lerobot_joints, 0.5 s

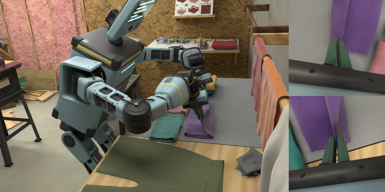R joints 104 32 -75 106 72 -82 -23, 531 -72 935, 25 24 -94, 96 6 27, 5. L joints 102 44 -74 113 74 -73 -28, 527 125 940, 30 -34 -89, -94 3 -33, 4. Torso joints 406. Base. Camera 689 -1219 1512, -32 87 -38, 94 32 -7
{"right_j1.pos": 103.8, "right_j2.pos": 31.6, "right_j3.pos": -75.3, "right_j4.pos": 105.8, "right_j5.pos": 71.8, "right_j6.pos": -82.2, "right_j7.pos": -23.4, "right_grip.pos": 5, "left_j1.pos": 102.3, "left_j2.pos": 44.3, "left_j3.pos": -74.4, "left_j4.pos": 112.7, "left_j5.pos": 74.3, "left_j6.pos": -73.1, "left_j7.pos": -27.9, "left_grip.pos": 4, "t1.pos": 406.1, "forward.pos": 0.0, "left.pos": 0.0, "turn_left.pos": 0.0}

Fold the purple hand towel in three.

{"right_j1.pos": 99.8, "right_j2.pos": 34.5, "right_j3.pos": -78.6, "right_j4.pos": 115.1, "right_j5.pos": 63.0, "right_j6.pos": -80.5, "right_j7.pos": -19.0, "right_grip.pos": 6, "left_j1.pos": 100.4, "left_j2.pos": 44.6, "left_j3.pos": -78.6, "left_j4.pos": 118.5, "left_j5.pos": 68.4, "left_j6.pos": -74.7, "left_j7.pos": -32.2, "left_grip.pos": 6, "t1.pos": 406.1, "forward.pos": -0.1, "left.pos": 0.0, "turn_left.pos": 0.0}
